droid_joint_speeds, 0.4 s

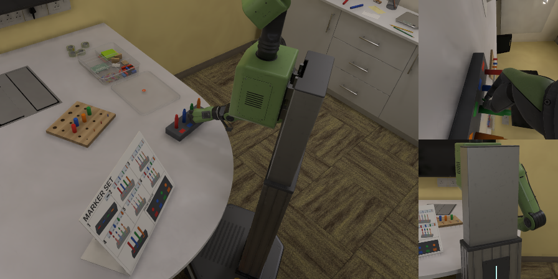R joints -34 14 111 -10 -49, 369 -245 59, 64 -49 -58, 67 73 12, 0, tips 15 39 124, 17 55 126, 6 44 68, -10 41 60. Torso joints 764. Base. Camera -92 1025 1247, 20 -68 -70, -93 -35 8

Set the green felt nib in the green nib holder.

[-0.14, -0.02, 0.27, -0.12, -0.04, 1.00, 0.000, 0.000, 0.000, 0.000, 0.000, 0.000, 0.000, 0.000, 0.000, 0.000, 0.000, 0.000, 0.000, 0.000, 0.000, 0.000]
